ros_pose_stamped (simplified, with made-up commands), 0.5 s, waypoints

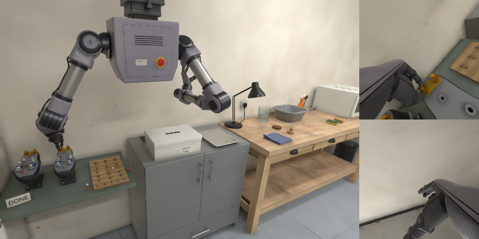R 236 -423 664, 2 -73 68, 82 40 41, 96, tips 15 -12 123, 26 105 124, 5 106 125, -16 106 122, -40 102 103. L 374 436 190, -1 1 -100, -97 26 1, 2, tips 14 -34 124, 21 -59 125, 5 -44 63, -12 -43 56, -28 -40 51. Base. Camera -971 302 813, 83 -43 -34, -45 -89 3
right_pose: {position: {x: 0.2364, y: -0.4228, z: 0.6641}, orientation: {x: 0.349, y: 0.191, z: -0.420, w: 0.816}}
right_gripper: {position: 0.0960}
right_thumb: {thumb_x: 0.0150, thumb_y: -0.0121, thumb_z: 0.1231}
right_index: {index_x: 0.0259, index_y: 0.1054, index_z: 0.1244}
right_middle: {middle_x: 0.0050, middle_y: 0.1063, middle_z: 0.1253}
right_ring: {ring_x: -0.0161, ring_y: 0.1062, ring_z: 0.1217}
right_little: {little_x: -0.0397, little_y: 0.1020, little_z: 0.1032}
left_pose: {position: {x: 0.3738, y: 0.4360, z: 0.1899}, orientation: {x: -0.610, y: 0.793, z: 0.008, w: 0.001}}
left_gripper: {position: 0.0025}
left_thumb: {thumb_x: 0.0144, thumb_y: -0.0339, thumb_z: 0.1240}
left_index: {index_x: 0.0215, index_y: -0.0585, index_z: 0.1250}
left_middle: {middle_x: 0.0050, middle_y: -0.0443, middle_z: 0.0628}
left_ring: {ring_x: -0.0118, ring_y: -0.0426, ring_z: 0.0558}
left_little: {little_x: -0.0276, little_y: -0.0396, little_z: 0.0507}
base: {forward: 0.0000, left: 0.0000, turn_left: 0.000}

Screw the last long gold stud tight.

right_pose: {position: {x: 0.2366, y: -0.4229, z: 0.6643}, orientation: {x: 0.349, y: 0.191, z: -0.420, w: 0.816}}
left_pose: {position: {x: 0.3766, y: 0.4329, z: 0.1898}, orientation: {x: -0.133, y: 0.991, z: 0.004, w: 0.000}}
left_gripper: {position: 0.0000}
left_thumb: {thumb_x: 0.0170, thumb_y: -0.0481, thumb_z: 0.1196}
left_index: {index_x: 0.0205, index_y: -0.0454, index_z: 0.1195}
left_middle: {middle_x: 0.0050, middle_y: -0.0444, middle_z: 0.0628}
left_ring: {ring_x: -0.0116, ring_y: -0.0427, ring_z: 0.0557}
left_little: {little_x: -0.0274, little_y: -0.0397, little_z: 0.0506}
base: {forward: 0.0000, left: -0.0001, turn_left: 0.000}
